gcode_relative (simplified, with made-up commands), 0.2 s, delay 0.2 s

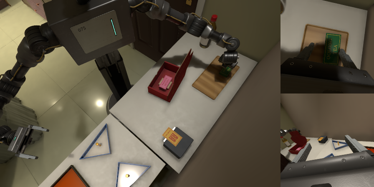R 450 -457 326, 59 80 -7, 80 -59 -5, 110. L 383 757 32, -20 45 -87, 94 35 -4, 83. Base. Camera 783 -30 1005, -45 11 -89, 43 90 -10

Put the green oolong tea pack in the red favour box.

T2 G91 G1 X0.6 Y0.3 Z-0.3
